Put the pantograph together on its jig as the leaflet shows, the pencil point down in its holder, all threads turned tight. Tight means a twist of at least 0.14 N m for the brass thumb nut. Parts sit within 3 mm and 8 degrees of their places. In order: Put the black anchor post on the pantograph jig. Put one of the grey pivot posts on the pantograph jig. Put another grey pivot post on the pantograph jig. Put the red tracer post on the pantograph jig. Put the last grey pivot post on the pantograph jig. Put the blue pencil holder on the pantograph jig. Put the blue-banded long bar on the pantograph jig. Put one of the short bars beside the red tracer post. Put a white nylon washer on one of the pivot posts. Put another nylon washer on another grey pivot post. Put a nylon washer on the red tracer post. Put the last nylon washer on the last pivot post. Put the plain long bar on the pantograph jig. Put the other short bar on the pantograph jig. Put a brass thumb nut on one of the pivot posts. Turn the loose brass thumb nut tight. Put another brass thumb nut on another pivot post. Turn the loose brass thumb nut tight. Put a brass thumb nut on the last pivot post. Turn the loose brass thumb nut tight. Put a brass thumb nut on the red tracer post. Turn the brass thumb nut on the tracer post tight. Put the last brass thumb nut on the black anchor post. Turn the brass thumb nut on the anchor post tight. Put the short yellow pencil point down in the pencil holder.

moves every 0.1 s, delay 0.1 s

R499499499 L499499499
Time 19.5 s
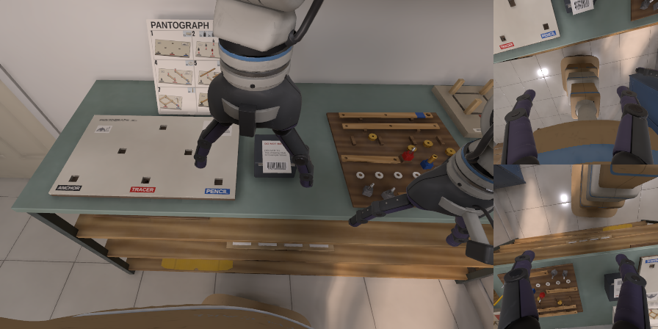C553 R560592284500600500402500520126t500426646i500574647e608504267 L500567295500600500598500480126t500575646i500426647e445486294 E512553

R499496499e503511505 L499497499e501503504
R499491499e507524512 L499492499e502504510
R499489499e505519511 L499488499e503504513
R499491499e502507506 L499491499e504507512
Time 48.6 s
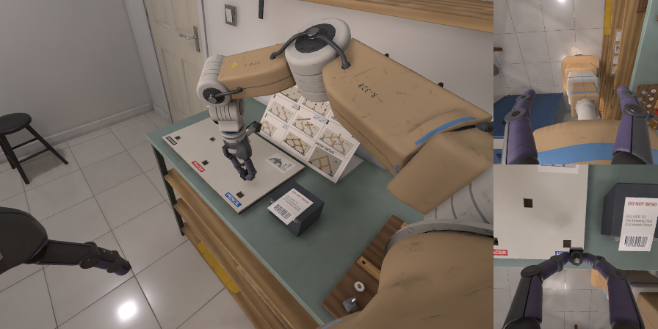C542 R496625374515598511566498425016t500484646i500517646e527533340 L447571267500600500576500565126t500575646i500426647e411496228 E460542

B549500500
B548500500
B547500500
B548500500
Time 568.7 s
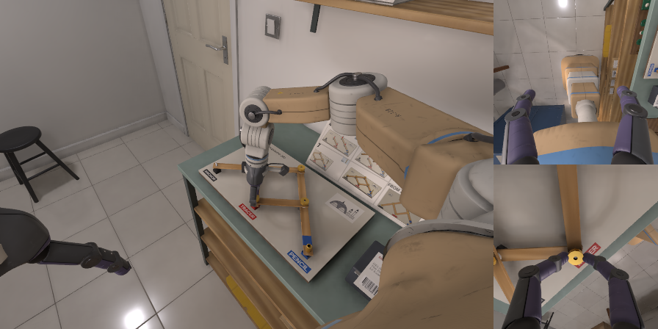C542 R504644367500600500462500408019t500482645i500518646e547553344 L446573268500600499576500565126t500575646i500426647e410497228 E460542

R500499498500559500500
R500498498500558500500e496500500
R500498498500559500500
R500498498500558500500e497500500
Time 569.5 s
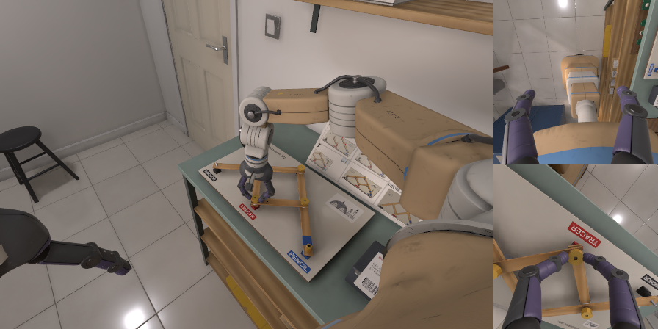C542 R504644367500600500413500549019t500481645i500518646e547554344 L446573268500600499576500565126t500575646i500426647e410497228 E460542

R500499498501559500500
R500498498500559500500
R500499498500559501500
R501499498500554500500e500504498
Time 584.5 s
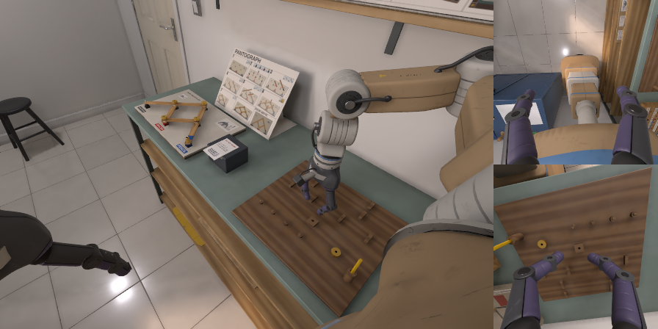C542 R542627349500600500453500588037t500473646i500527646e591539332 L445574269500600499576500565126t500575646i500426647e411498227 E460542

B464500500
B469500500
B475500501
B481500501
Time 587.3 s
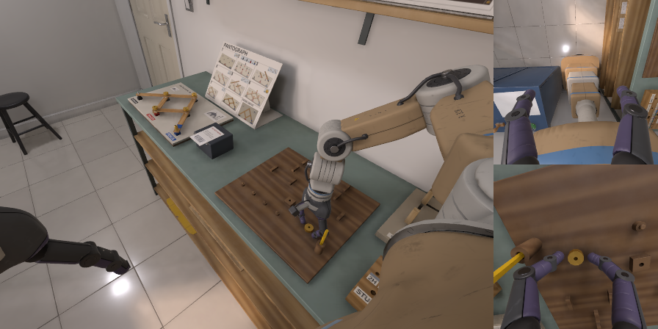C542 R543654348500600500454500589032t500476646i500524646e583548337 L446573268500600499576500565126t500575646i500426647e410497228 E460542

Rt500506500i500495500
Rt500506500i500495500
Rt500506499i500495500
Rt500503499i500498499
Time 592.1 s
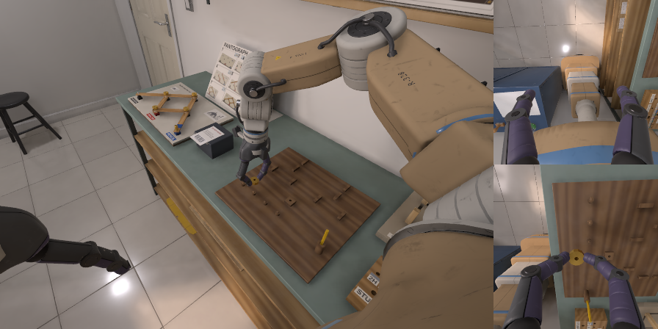C542 R503625368500600500579500562018t500483646i500519646e546530344 L446572268500600499576500565126t500575646i500426647e411497228 E460542

hold
hold
B502500500
B505500500
B508500500
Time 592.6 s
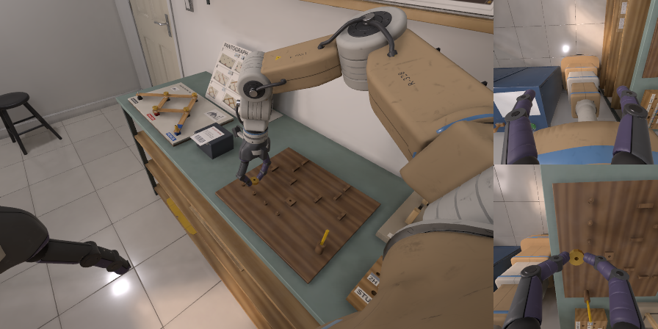C542 R503625368500600500579500562018t500483646i500519646e546530344 L446572268500600499576500565126t500575646i500426647e410497228 E460542

B510500500
B511500500
B514500500
B516500500
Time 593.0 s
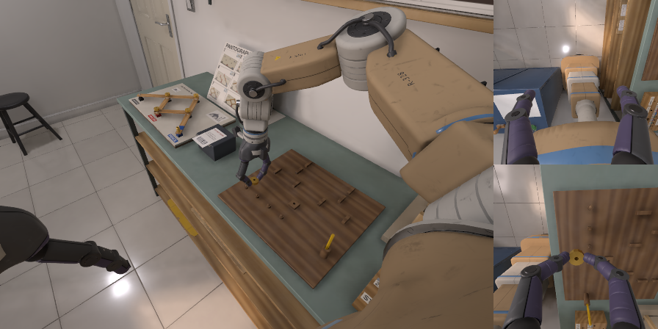C542 R503625368500600500579500562018t500483646i500519646e546530344 L446572268500600499576500565126t500575646i500426647e410497228 E460542

B518500500
B521500500
B522500500
B524500500
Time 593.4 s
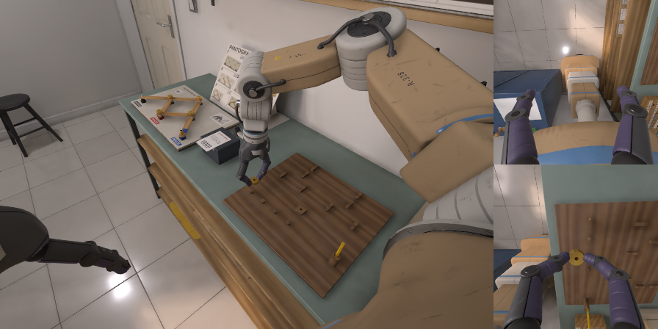C542 R503625368500600500579500562018t500483646i500519646e546530344 L446572268500600499576500565126t500575646i500426647e410497228 E460542

B526500500
B529500500
B530500500
B531500500
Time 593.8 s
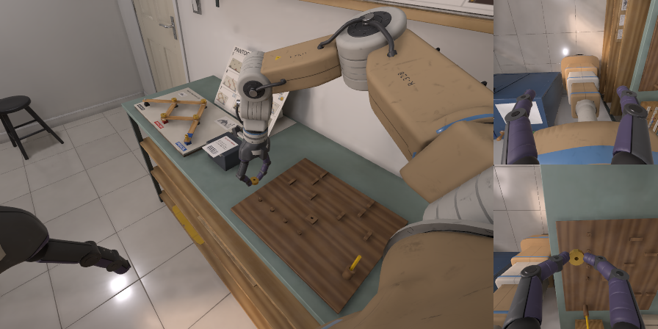C542 R503625368500600500579500562018t500483646i500519646e546530344 L446572268500600499576500565126t500575646i500426647e410497228 E460542

B533500500
B535500500
B537500500
B537500500
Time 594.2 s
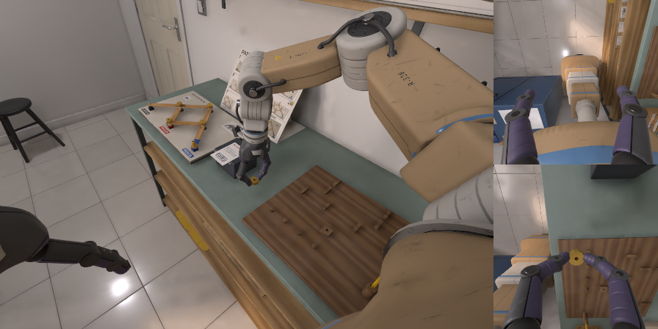C542 R503625368500600500579500562018t500483646i500519646e546530344 L446572268500600499576500565126t500575646i500426647e410497228 E460542

B539500500
B540500500
B542500500
B543500500
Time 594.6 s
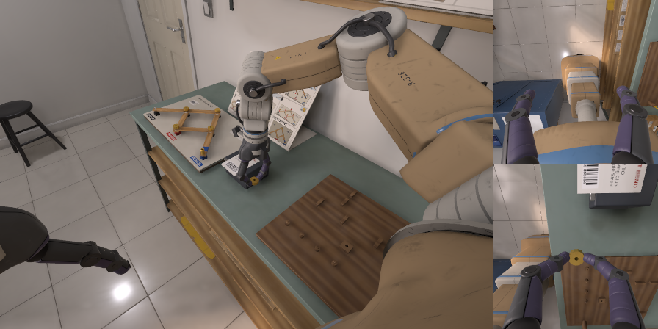C542 R503625368500600500579500562018t500483646i500519646e546530344 L446572268500600499576500565126t500575646i500426647e410497228 E460542

B543499500
B545499499
B547500499
B546500500
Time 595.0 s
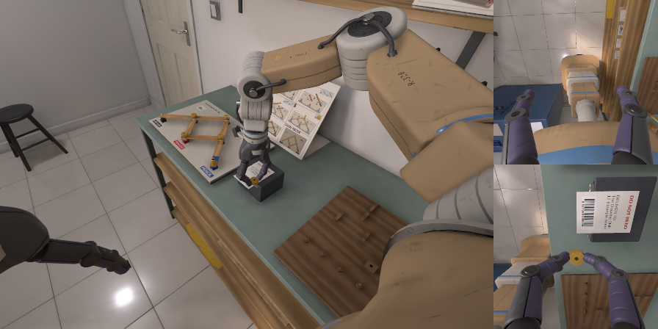C542 R503625368500600500579500562018t500483646i500519646e546530344 L446572268500600499576500565126t500575646i500426647e411497228 E460542

B548500500
B548500500
B547500500
B548500500
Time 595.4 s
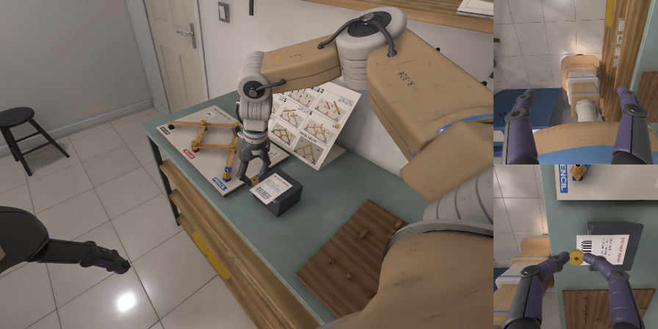C542 R503625368500600500579500562018t500483646i500519646e546530344 L446573268500600499576500565126t500575646i500426647e411497228 E460542

B550500500
B549500500
B550500500
B549500500
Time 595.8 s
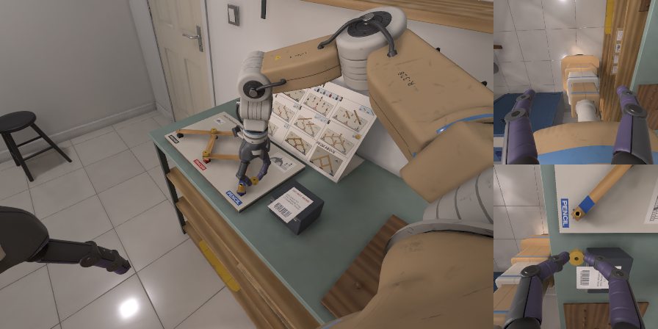C542 R503625368500600500579500562018t500483646i500519646e546530344 L446572268500600499576500565126t500575646i500426647e411497228 E460542

B549500500
B550500500
B550500500
B549500500
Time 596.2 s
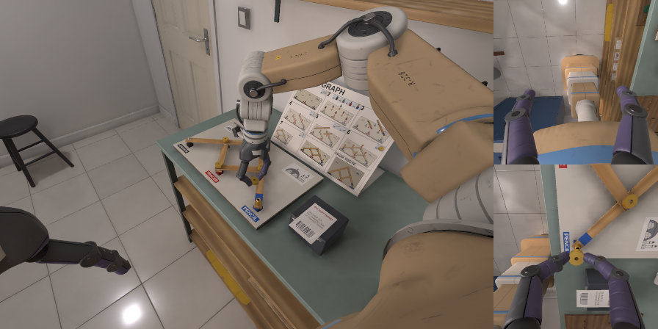C542 R503625368500600500579500562018t500483646i500519646e546530344 L446572268500600499576500565126t500575646i500426647e410497228 E460542

B548500500
B547500500
B548500500
B546500500
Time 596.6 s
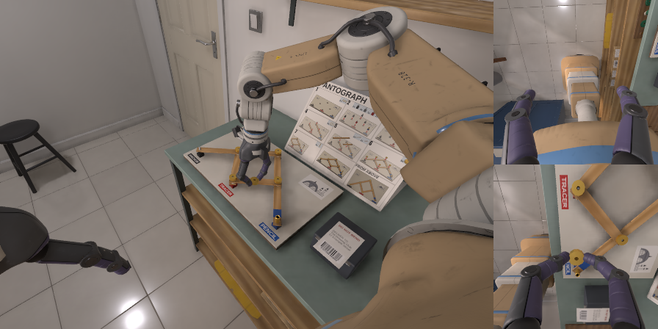C542 R503625368500600500579500562018t500483646i500519646e546530344 L446572268500600499576500565126t500575646i500426647e411497228 E460542

B546500500
B544499500
B543499500
B542500500
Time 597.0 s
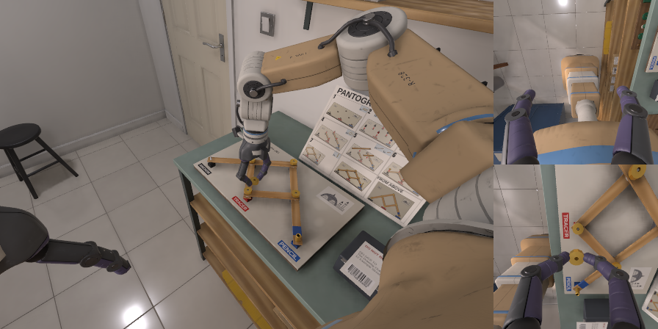C542 R503625368500600500579500562018t500483646i500519646e546530344 L446572268500600499576500565126t500575646i500426647e411497228 E460542

B541500500
Rt500510496i500483493 B539500500
B538500500
B538500500
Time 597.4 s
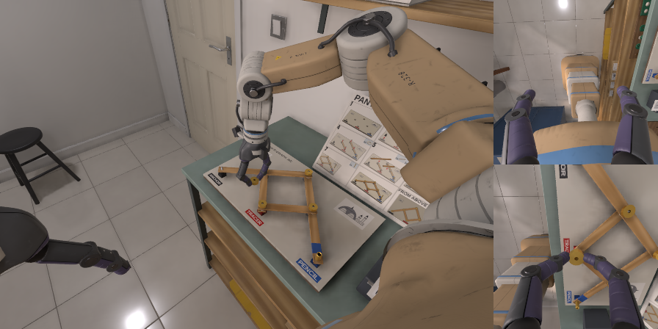C542 R503625368500600500579500562018t500483646i500518646e546530344 L446572268500600499576500565126t500575646i500426647e411497228 E460542

B536500500
B534500499
B532500499
B530500500
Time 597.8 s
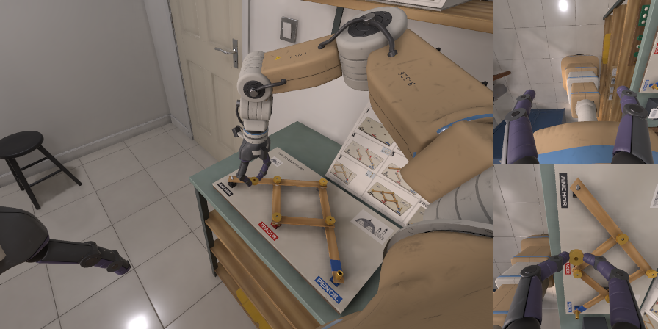C542 R503625367500600500579500562018t500483646i500518646e546530344 L446572268500600499576500565126t500575646i500426647e411497228 E460542

B528500500
B527500500
B525500500
B524500500
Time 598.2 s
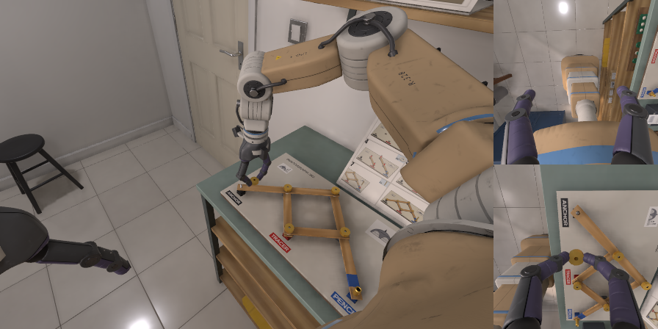C542 R503625368500600500579500562018t500483646i500518646e546530344 L446572268500600499576500565126t500575646i500426647e411497228 E460542

B521500500
B519500500
B517500500
B515500500
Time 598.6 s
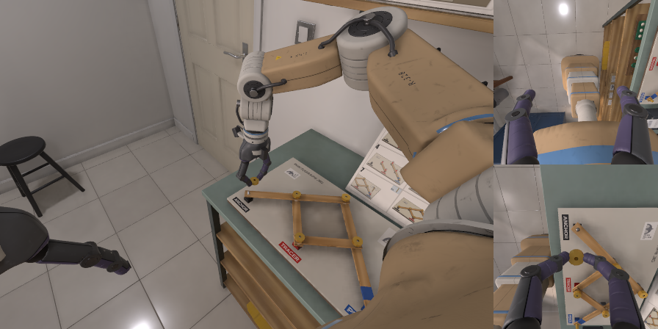C542 R503625368500600500579500562018t500483646i500518646e546530344 L446572268500600499576500565126t500575646i500426647e411497228 E460542

B512500500
B511500500
B509500500
B506500500
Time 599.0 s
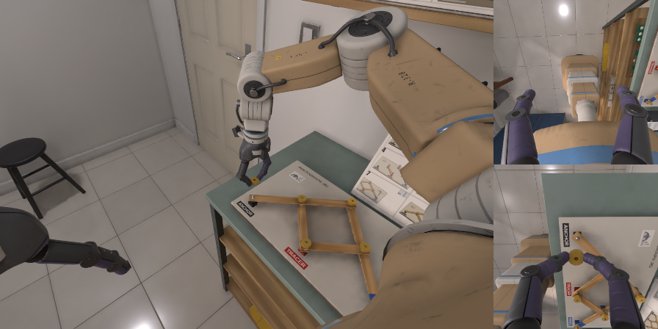C542 R503625368500600500579500562018t500483646i500518646e546530344 L446572268500600499576500565126t500575646i500426647e411497228 E460542

B504500500
hold
hold
hold
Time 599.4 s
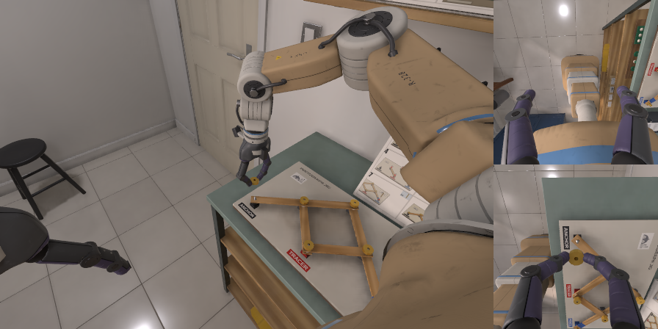C542 R503625368500600500579500562018t500483646i500518646e546530344 L446572268500600499576500565126t500575646i500426647e411497228 E460542

R501509499
R501520500
R501525500500500499500
R501522500
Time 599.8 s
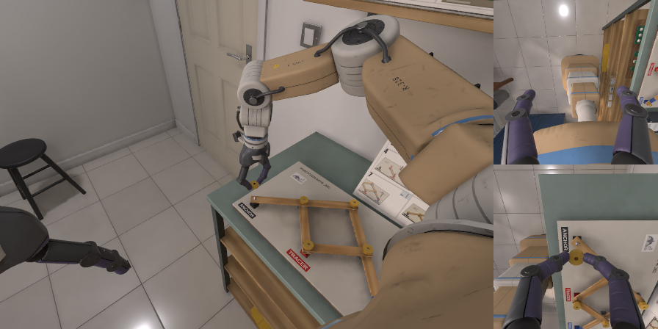C542 R503632368500600500579500561018t500483646i500518646e544535344 L446572268500600499576500565126t500575646i500426647e411497228 E460542

R500512499500500500500
R501503498
hold
hold
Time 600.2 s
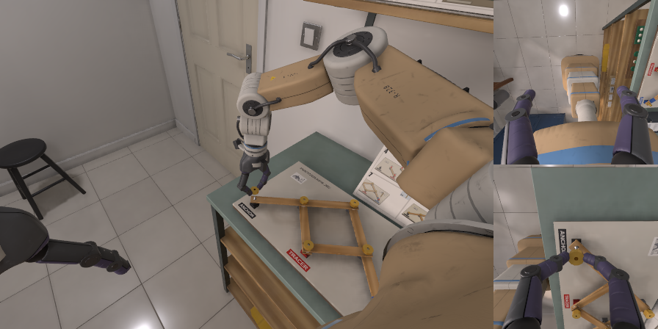C542 R504636368500600499579500562018t500483646i500518646e543537344 L446572268500600499576500565126t500575646i500426647e411497228 E460542

R500506498
R500514499
R500516499
R500512498
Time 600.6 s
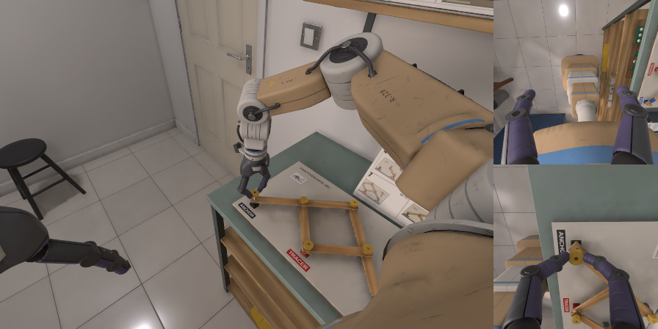C542 R504641368500600499579500561018t500483646i500518646e542540344 L446572268500600499576500565126t500575646i500426647e411497228 E460542

R500506498
hold
R500499498
hold
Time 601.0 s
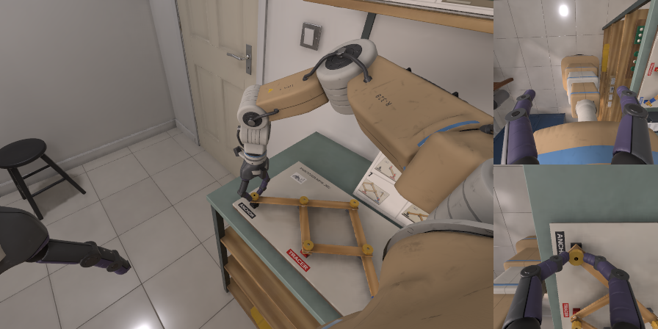C542 R504643368500600499579500561018t500483646i500518646e542541344 L446572268500600499576500565126t500575646i500426647e411497228 E460542

hold
R500499499500523500500i500485494
R500499499501546500500t500509497i500486495
R501499498501557500500t500508497i500487495
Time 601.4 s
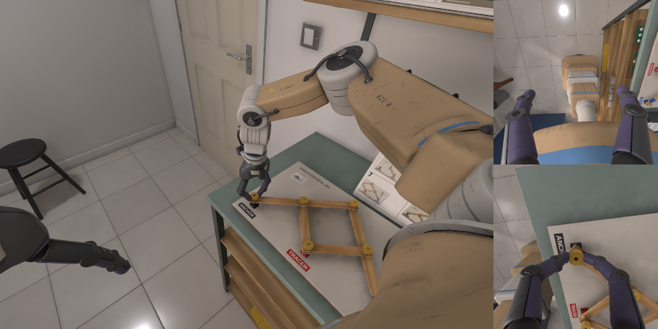C542 R503643369500600500594500534018t500483646i500518646e543543344 L446572268500600499576500565126t500575646i500426647e411497228 E460542

R501499498501558500500i500488496
R500499499500559500500t500507498
R500499499500558500500i500489496
R500499498500557500500
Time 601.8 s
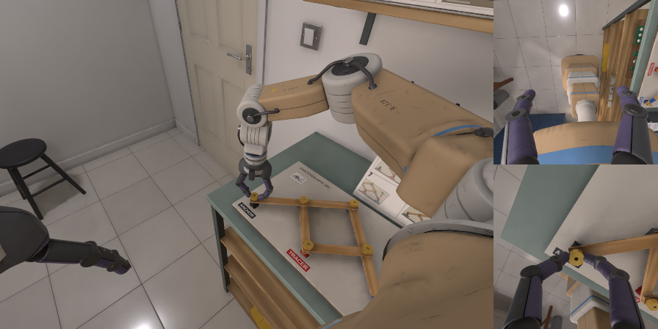C542 R504643369500600500589500454019t500483646i500518646e544547344 L446572268500600499576500565126t500575646i500426647e410497228 E460542

R501499498500559500500
R501499498500558500500
R501499498500558500500t500507498i500490497
R500499498500558500500
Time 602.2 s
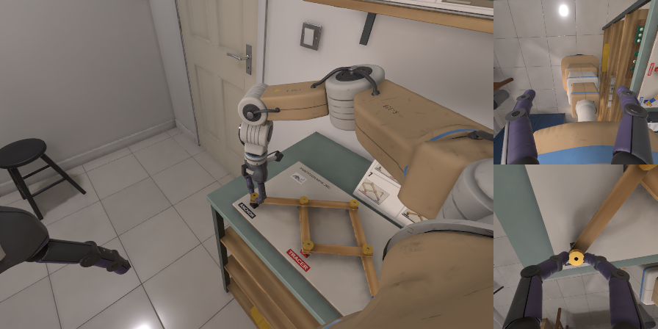C542 R504643368500600500526500403019t500483646i500518646e546551344 L446572268500600499576500565126t500575646i500426647e410497228 E460542

R500499498500557500500e498506499
R500499498500557500500
R500499497500559500500e497501500
R500499497500557500500
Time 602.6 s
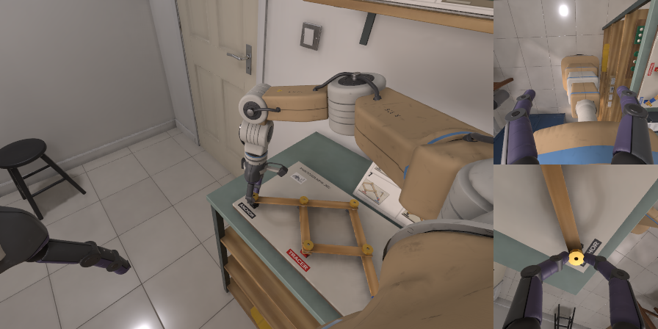C542 R504643368500600500446500416019t500483646i500518646e546552344 L446572268500600499576500565126t500575646i500426647e410497228 E460542

R500499498500558500500e496500500
R500499498500558500500
R499499498500558500500e495500500
R499500498500557500500
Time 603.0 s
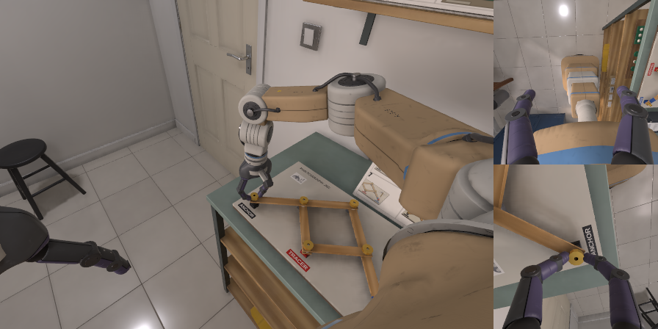C542 R504643368500600500402500483019t500483646i500518646e546553344 L446573268500600499576500565126t500575646i500426647e410497228 E460542

R499499498500558501500e498501500
R499499498500558501500
R499499498500557500500e495500500
R499499498500557500500
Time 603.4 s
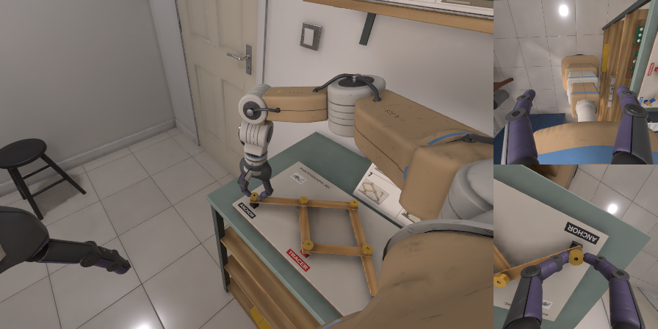C542 R504643368500600500421500562019t500482646i500518646e546553344 L446573268500600499576500565126t500575646i500426647e410497228 E460542

R499499499501557500500e496500500
R500499499500557501500
R499499499500553501500
R500499499500534500500
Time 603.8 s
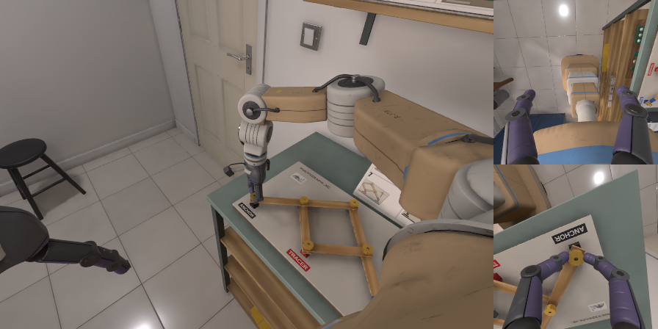C542 R504643368500600500489500599019t500482646i500518646e546554344 L446572268500600499576500565126t500575646i500426647e411497228 E460542

hold
R500499498501502500500
hold
hold
